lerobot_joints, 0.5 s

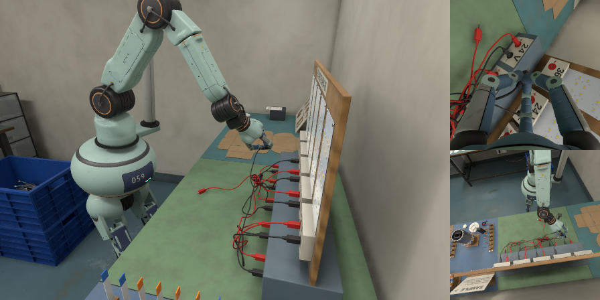R joints -16 28 116 -85 -34 66, 474 290 178, 27 68 -68, 63 41 66, 3, tips 0 -12 146, 3 2 142, -10 9 147. Torso joints 283. Base. Camera 860 -543 556, -52 75 -40, 82 57 -1
{"j1.pos": -15.7, "j2.pos": 28.0, "j3.pos": 116.2, "j4.pos": -84.5, "j5.pos": -34.2, "j6.pos": 66.1, "grip.pos": 2, "thumb_x.pos": 0.0, "thumb_y.pos": -11.6, "thumb_z.pos": 145.7, "index_x.pos": 2.6, "index_y.pos": 1.6, "index_z.pos": 141.7, "middle_x.pos": -9.7, "middle_y.pos": 9.3, "middle_z.pos": 146.5, "t1.pos": 283.1, "forward.pos": 0.0, "left.pos": 0.0, "turn_left.pos": 0.0}

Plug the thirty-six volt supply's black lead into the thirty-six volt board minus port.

{"j1.pos": -11.9, "j2.pos": 35.3, "j3.pos": 107.3, "j4.pos": -92.3, "j5.pos": -47.9, "j6.pos": 87.0, "grip.pos": 0, "thumb_x.pos": -1.0, "thumb_y.pos": 4.2, "thumb_z.pos": 136.7, "index_x.pos": -5.3, "index_y.pos": -0.9, "index_z.pos": 137.3, "middle_x.pos": 9.7, "middle_y.pos": -9.2, "middle_z.pos": 130.1, "t1.pos": 283.1, "forward.pos": 0.2, "left.pos": 0.1, "turn_left.pos": 0.0}
